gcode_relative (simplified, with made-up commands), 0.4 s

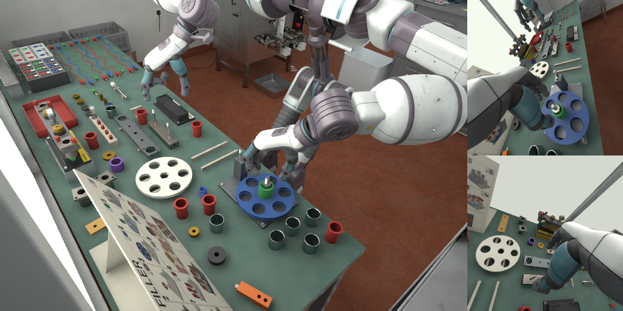R 659 -1 225, 0 -1 -100, 94 -34 0, 61, tips 21 3 153, 21 113 154, 9 55 92. L 568 367 137, 0 0 -100, -51 86 0, 51, tips 22 -22 154, 34 -94 155, 9 -92 154. Base. Camera 1019 753 710, -48 -57 -67, -78 62 3

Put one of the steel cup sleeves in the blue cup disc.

T1 G91 G1 X0.0 Y0.0 Z0.0 A0.0 B0.0 C0.0 S60.4
T2 G91 G1 X0.0 Y0.0 Z0.0 A0.0 B0.0 C0.0 S83.6
T2 M100 (thumb) -0.1 31.8 -1.4
T2 M100 (index) -9.5 -30.5 -2.9
T2 M100 (middle) -0.7 33.9 -58.0
